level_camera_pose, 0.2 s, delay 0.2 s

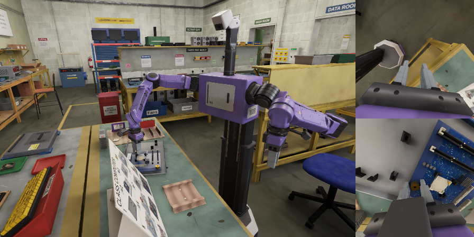R -251 569 1026, 0 100 0, 66 0 -75, 30. L 363 423 660, 0 100 0, -63 0 -78, 33. Base. Camera 599, -1 34 94, 100 2 0
R437642507500600500566500425030 L591606415500600500437500422033 B500500500

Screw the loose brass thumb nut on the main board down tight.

R437642506500600500600500494030
